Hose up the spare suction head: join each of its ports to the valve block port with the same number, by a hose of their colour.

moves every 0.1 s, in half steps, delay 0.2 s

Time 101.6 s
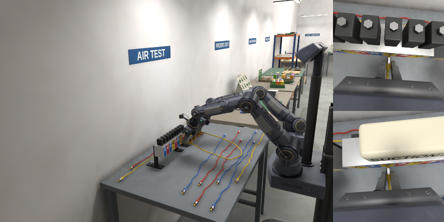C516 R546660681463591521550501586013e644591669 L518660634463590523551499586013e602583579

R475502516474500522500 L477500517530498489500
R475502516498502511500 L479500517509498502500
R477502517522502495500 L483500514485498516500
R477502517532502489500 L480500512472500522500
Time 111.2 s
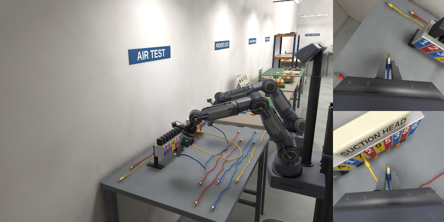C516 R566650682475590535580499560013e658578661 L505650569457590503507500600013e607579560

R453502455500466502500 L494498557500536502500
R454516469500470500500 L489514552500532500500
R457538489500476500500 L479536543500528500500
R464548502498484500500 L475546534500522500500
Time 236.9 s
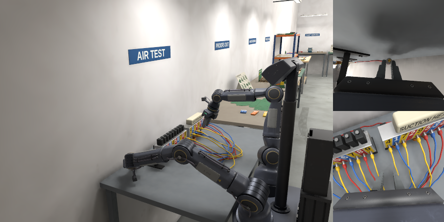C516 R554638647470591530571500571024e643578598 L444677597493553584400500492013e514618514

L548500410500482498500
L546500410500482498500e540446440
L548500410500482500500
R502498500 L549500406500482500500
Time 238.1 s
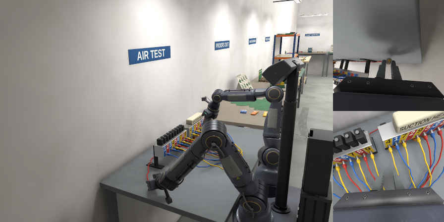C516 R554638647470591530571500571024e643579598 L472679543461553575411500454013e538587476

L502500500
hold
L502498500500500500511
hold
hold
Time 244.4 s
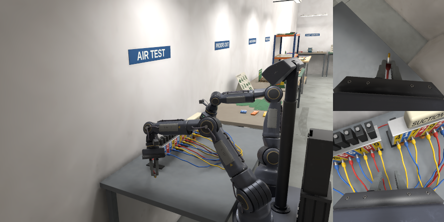C516 R548640637470591529569500572033e641578598 L477658534503587451401496487013e544598529

R473512453 L518400480484534503500
R473512451500496500500 L518398480484534503500
R473510451500496500500 L516398480484534503500
R473510451500494500500 L516400480484534503500
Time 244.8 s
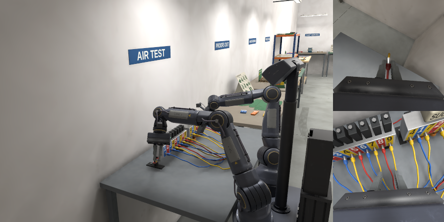C516 R542643627468590529567500575033e638578598 L481636530487581443401494514013e555589524

R473512451 L517400482484534503500
R475512452500496500500e473496487 L517398482483534506500
R475510452500494500500 L517396482483532508500
R473510451 L518390480482532510500
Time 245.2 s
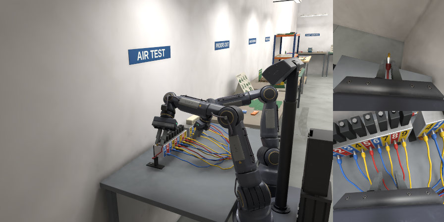C516 R536646617468591528564500577033e633578597 L484614526469573440408494540013e564582517

R473512451498496500500 L516388480480530512500
R473512453498496500500 L517390482479528515500
R473512451500494500500 L517390484477526517500
R473510451 L517390484478524521500
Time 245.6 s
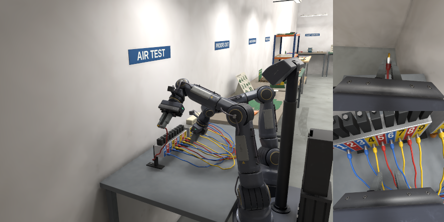C516 R530649607467591526562500579033e627577594 L487590523449562440421495561013e572578508

R473510451500496502500 L517390484478522523500e533492472
R473512453500496502500 L515396484479520525500e531492473
R473512453500494500500 L516396486479518527500e527494472
R475512452 L516400486480516529500e522496471
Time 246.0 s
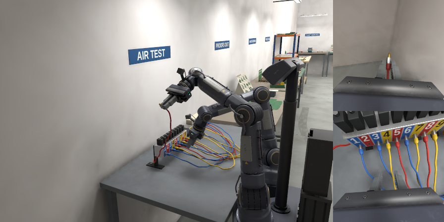C516 R524651596466591525559500581033e620577591 L491567519430542442434495575013e578576502

R475512450500496500500 L517398486480516531500e520498471
R473512451500496500500 L517400486480514531500e516498470
R473510451500494500500 L517398486480514531500e514496468
R473510453 L516400488480514531500
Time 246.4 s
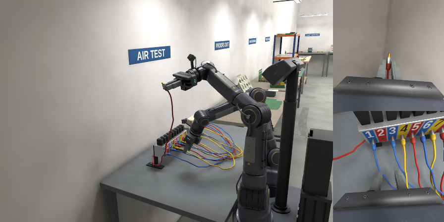C516 R518654586465591524556499583033e613578588 L494545517417518447445494584013e583575495

R475512452498496502500 L518402490482514530500
R476512454498494502500 L519404492482514530500
R477510458 L520408490482514528500
R477508460500496500500 L518414490483512526500
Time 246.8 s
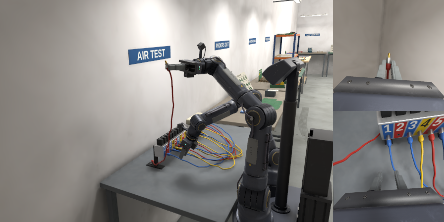C516 R512657576464591523553500585033e606579583 L497524515411492455456495590013e586574489

R482508465 L517426492488510521500
R486506474500498500500 L515438495491508516500
R490504482 L514446497491506514500
R496500489500498502500 L509464496494504509500
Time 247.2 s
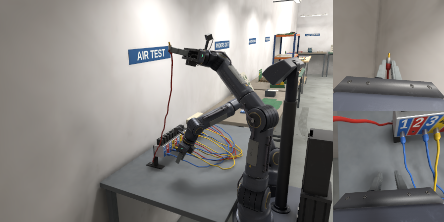C516 R508659568464591522551500586033e600581579 L500507513411472465464498593013e585574483

R501500494 L506484499497502505500
hold
hold
L504498499
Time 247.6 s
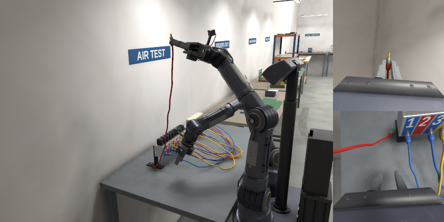C516 R506660565463590522551500586033e598581577 L502501512412466468466500594013e585574483

hold
hold
R502498502
hold
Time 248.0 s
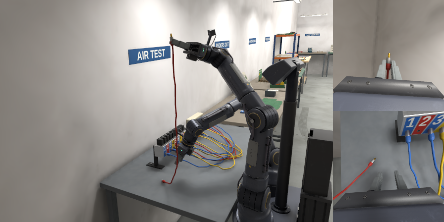C516 R506660565463590522550500586033e598581577 L502501512412466468466500594013e585574483

R504498501
hold
hold
hold
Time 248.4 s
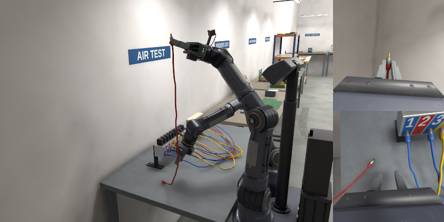C516 R507660566463590521550500586033e598581577 L502501512412466468466500594013e585574483

hold
hold
R500500498500500498500 L502502500
R486510493497504497500 L497520505499504494500
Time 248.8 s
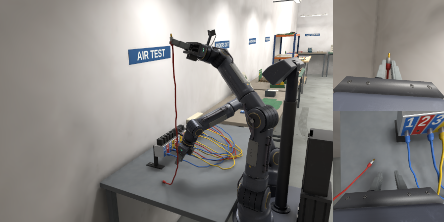C516 R507659566463590521550500586033e598581577 L502501512412466468466500594013e585574483

R470520486494508493500 L488544509499508484500
R454532477492512490500 L480570512499510476500
R442540469489516486500 L475588516498512470500
R438544466488518484500 L473594518497514468500
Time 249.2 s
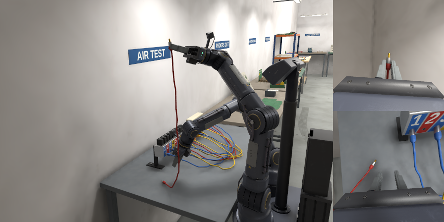C516 R502662563468592520554500584033e594583576 L499508514408473472470503595013e584574480

R440540468491516486500 L477588517498514470500
R454532475492512490500 L484570514499512476500
R468522482492508493500 L490550510498508482500
R484508493495506497500 L497524507498504490500
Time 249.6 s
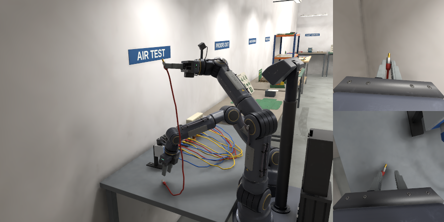C516 R489672556481597516564500577033e575596570 L493527517402493482481511598013e579575471

L503508503499502496500
hold
hold
hold
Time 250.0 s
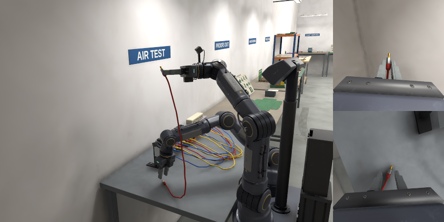C516 R485674555484598514567500575033e569603568 L492532518401500485485512598013e577576468

hold
L505498503
hold
hold
hold
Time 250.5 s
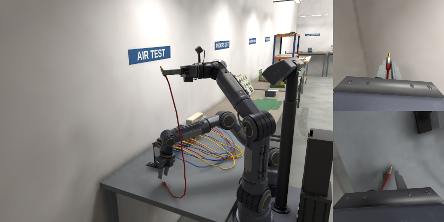C516 R485674555484598514566500575033e569603568 L492532519401499485485512598013e577576468

R504504499505496505500
R504508499508492510500
R505508497512490516500
R505512497514488517500
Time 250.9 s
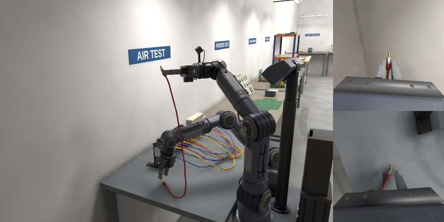C516 R486675555481597516565500576033e570602568 L492532519401499485485512598013e577576468

R505516497514488517500
R504520499512492516500
R504522499506496509500
R502524500
